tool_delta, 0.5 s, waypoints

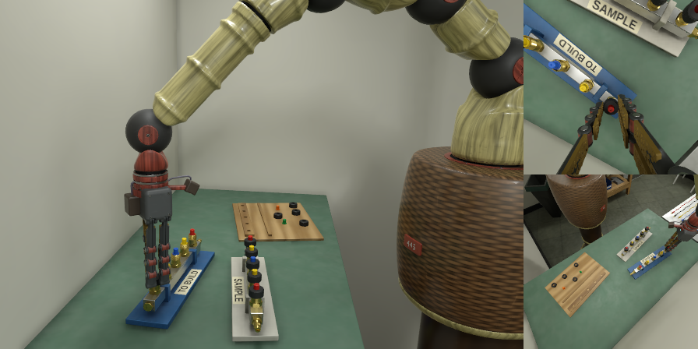R -199 401 792, 0 100 0, 53 0 -85, 27. Base. Camera 1333, 1 24 97, 100 -3 0

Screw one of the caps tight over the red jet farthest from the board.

R501500500501500626494 B500500500
